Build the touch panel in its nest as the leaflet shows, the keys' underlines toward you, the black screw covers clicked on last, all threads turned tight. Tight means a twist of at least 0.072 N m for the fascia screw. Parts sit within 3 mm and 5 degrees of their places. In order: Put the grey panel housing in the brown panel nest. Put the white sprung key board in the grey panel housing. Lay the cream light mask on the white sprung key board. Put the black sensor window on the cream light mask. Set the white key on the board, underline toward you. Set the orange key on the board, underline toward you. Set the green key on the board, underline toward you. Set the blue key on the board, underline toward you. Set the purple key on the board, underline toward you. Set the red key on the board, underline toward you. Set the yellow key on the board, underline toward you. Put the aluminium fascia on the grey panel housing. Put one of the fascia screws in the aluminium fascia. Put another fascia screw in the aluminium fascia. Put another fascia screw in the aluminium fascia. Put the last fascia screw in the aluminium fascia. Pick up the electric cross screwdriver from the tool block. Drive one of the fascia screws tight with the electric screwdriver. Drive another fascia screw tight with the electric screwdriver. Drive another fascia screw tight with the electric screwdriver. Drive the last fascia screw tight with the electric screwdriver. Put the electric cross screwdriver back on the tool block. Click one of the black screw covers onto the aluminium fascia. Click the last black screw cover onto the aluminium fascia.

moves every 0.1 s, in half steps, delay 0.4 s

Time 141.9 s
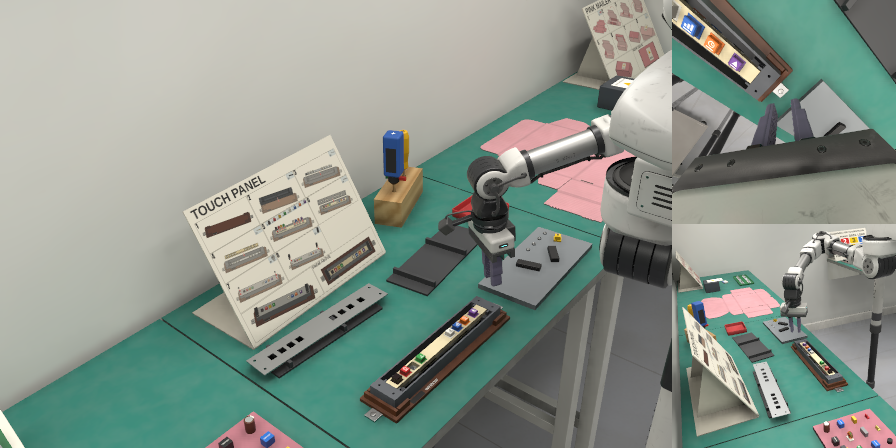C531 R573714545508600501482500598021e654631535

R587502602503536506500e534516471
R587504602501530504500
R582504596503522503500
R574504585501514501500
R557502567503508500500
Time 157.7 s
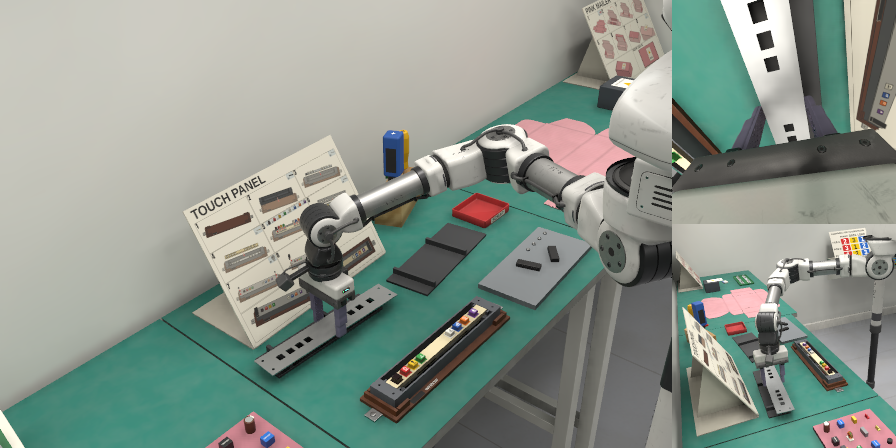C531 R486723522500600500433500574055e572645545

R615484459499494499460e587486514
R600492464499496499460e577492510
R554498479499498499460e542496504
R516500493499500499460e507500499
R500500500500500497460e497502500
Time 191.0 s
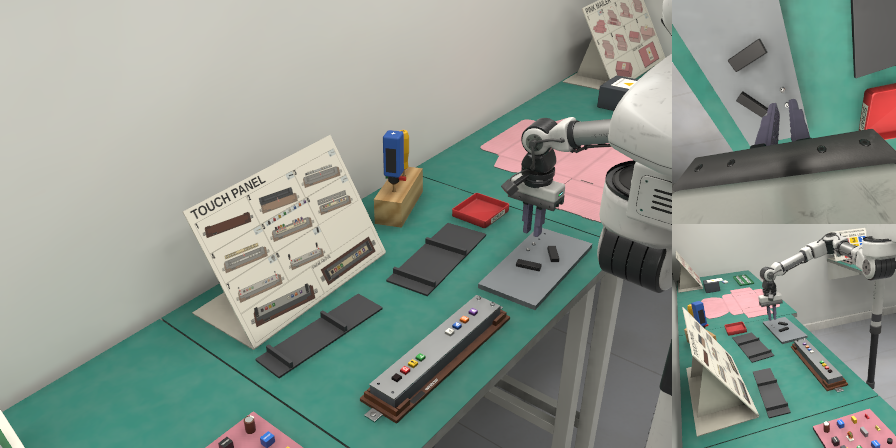C531 R601718590500600499427500568015e662634529

hold
R500518500500500500503
R500534500
R500540500
R500536500
R499526499
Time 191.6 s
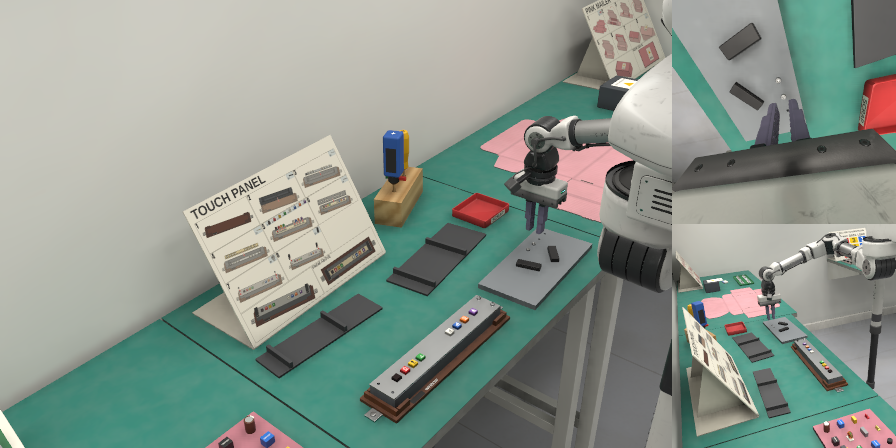C531 R602720591500600500427500568015e662635529

R499514501
R499506501
hold
hold
R500502500500500500488
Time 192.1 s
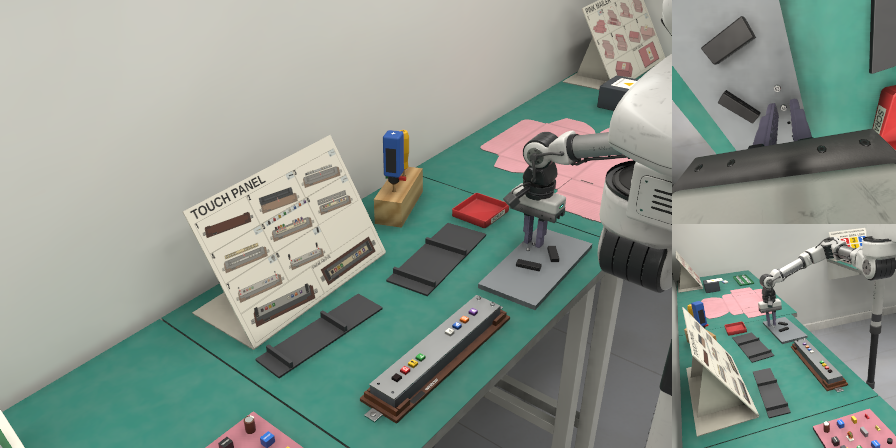C531 R602728591500600500427500568018e661639530

hold
hold
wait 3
R500492500
R500472500
R486454483
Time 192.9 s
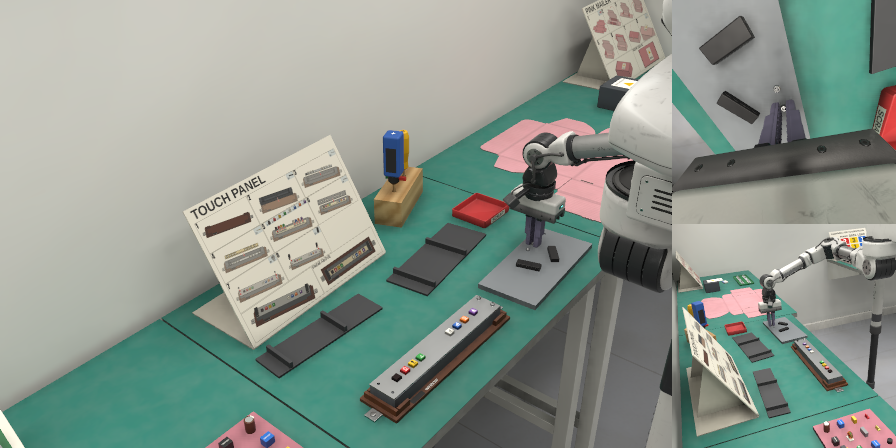C531 R602728591500600500427500568008e661639530

R464450449
R443458422
R431470406
R426482397
R423490394
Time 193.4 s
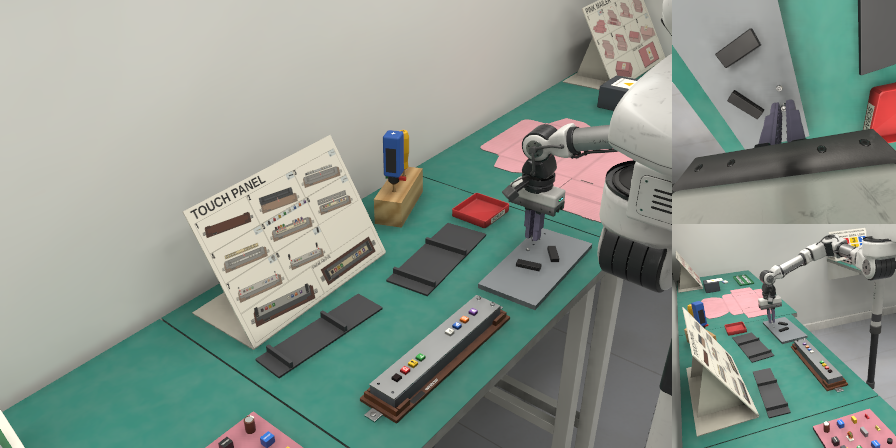C531 R598720586500600500427500568008e662634529

R422492393
R420494394
R423496394
R423496394
R423494394e434504540
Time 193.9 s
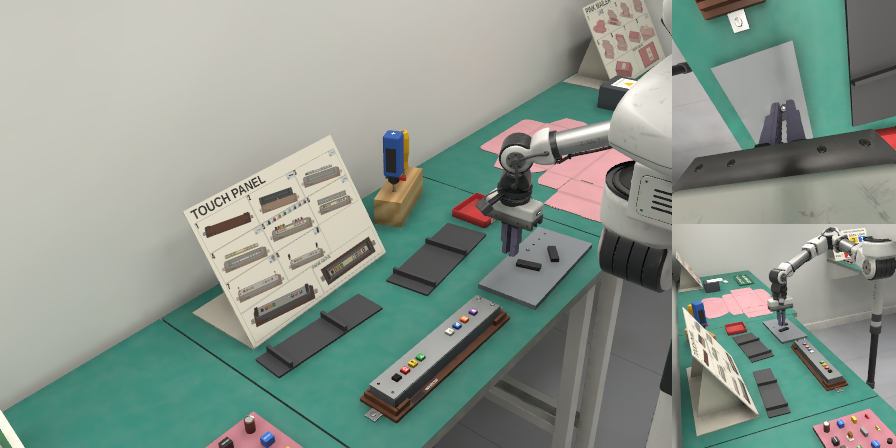C531 R577714559500600501427500568008e658627531

R421494395e421510544
R421496395
R423496394
R423494394
R423494394
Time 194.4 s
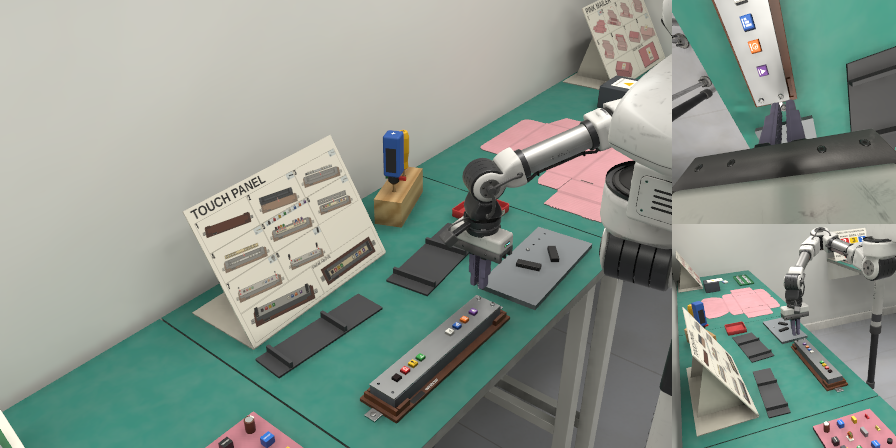C531 R556713530500600501427500568008e641626541

R423496394
R424496396
R424498398
R427504401
R436508414
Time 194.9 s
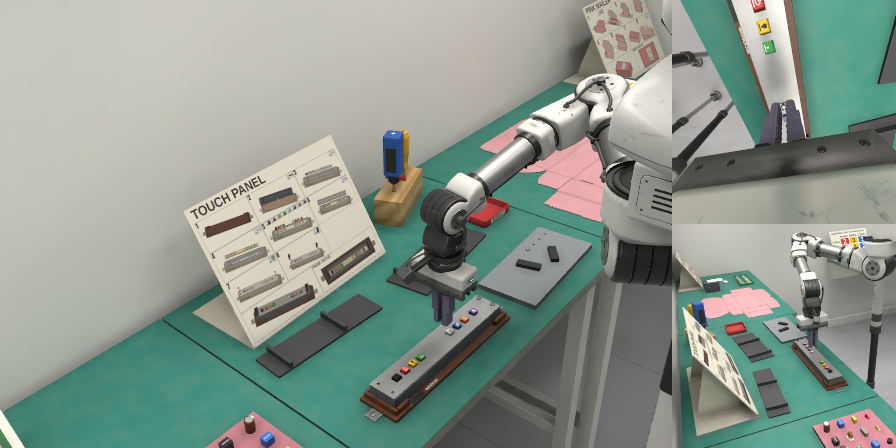C531 R534712501500600501427500568008e606628549

R451514433
R466516455
R480518472
R489516485
R493512493
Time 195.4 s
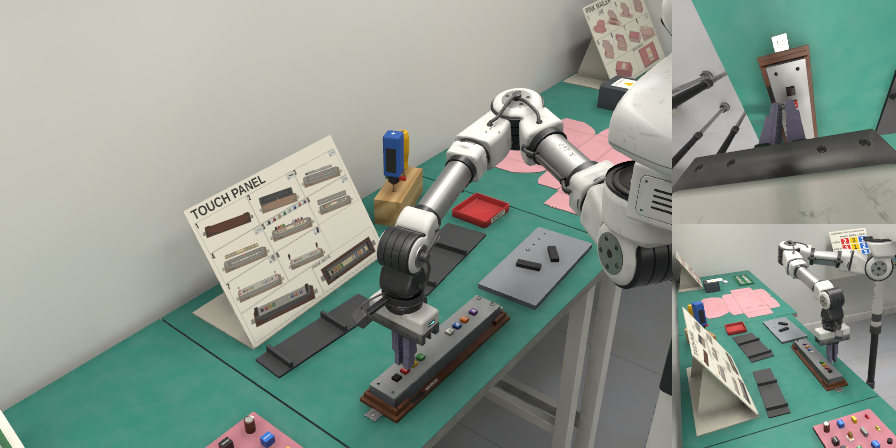C531 R516713477500600500427500568008e571631544

R497508497
hold
hold
hold
R500506500500502500500
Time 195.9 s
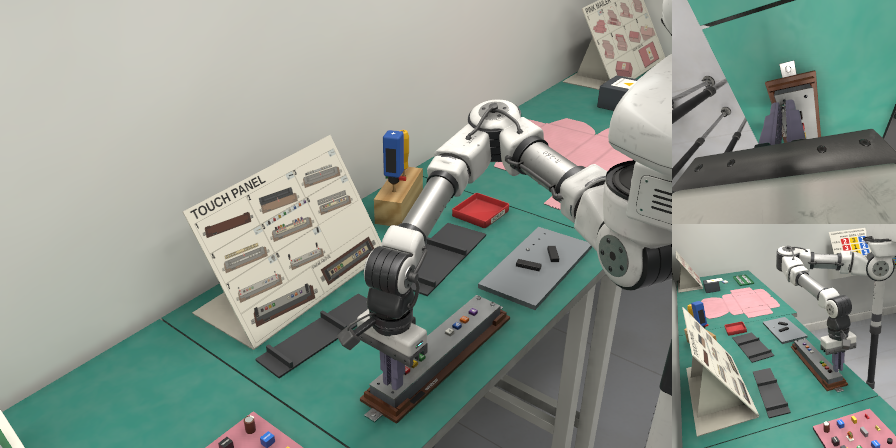C531 R513717472500600500427500568008e565634542

R500510500
R500512500
R499512501
R499510501
R500508500
hold
